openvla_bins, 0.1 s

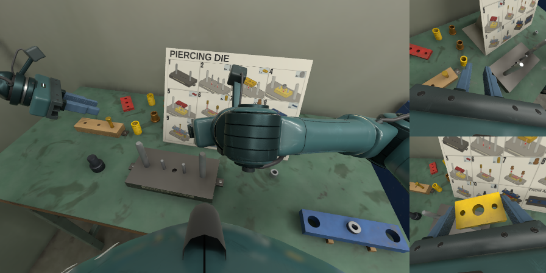R 20 -26 424, -16 -12 98, 98 -15 14, 92. L -301 -79 501, 66 15 73, 50 63 -59, 24. Base. Head 0 47. Camera 1345, 0 -68 -73

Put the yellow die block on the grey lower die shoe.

111 133 131 128 134 134 190 128 128 128 128 128 128 55 128 128 128 128 128
